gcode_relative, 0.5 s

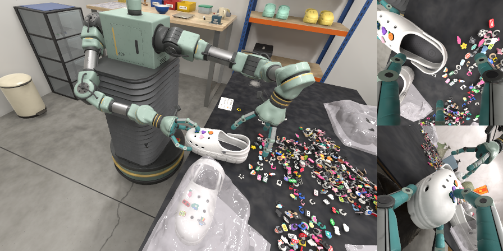R 293 430 53, -4 99 -14, 86 11 50, 89, tips 0 -59 146, 34 19 147, -52 29 147. L 287 655 141, 1 -17 -98, -89 45 -9, 142, tips 0 82 147, 70 -41 147, -71 -41 147. Camera 847 579 583, -73 -24 -64, -36 93 7

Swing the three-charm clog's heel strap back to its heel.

T1 G91 G1 X0.0 Y0.0 Z0.0 A0.0 B0.0 C0.0 S74.1
T2 G91 G1 X-0.3 Y-7.4 Z-4.3 A-0.6 B-2.2 C-9.4 S142.1
T2 M100 (thumb) 0.0 -1.0 0.0
